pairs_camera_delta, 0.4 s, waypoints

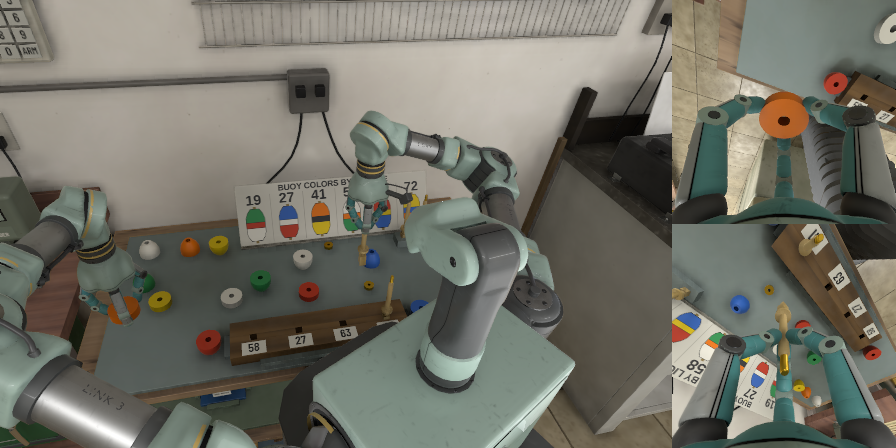R 69 4 987, -3 77 63, -88 28 -38, 5, tips 0 -11 145, 9 5 146, -9 5 146. L -418 166 823, -3 78 63, 45 -55 70, 48, tips 0 32 146, 27 -16 146, -28 -16 146. Base. Camera 890, 3 -77 -63

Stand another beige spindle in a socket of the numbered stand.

R: position x=-134 y=+83 z=-49 rotation rx=-0.2 ry=-0.2 rz=+0.2 grip=+5 thumb thumb_x=+0 thumb_y=+18 thumb_z=-11 index index_x=-25 index_y=-14 index_z=-18 middle middle_x=+23 middle_y=-13 middle_z=-17 | L: position x=-1 y=+0 z=+0 grip=-15 thumb thumb_x=+0 thumb_y=-20 thumb_z=-8 index index_x=-24 index_y=+14 index_z=-11 middle middle_x=+24 middle_y=+14 middle_z=-11 | base forward=+0 left=+0 turn_left=+0.0
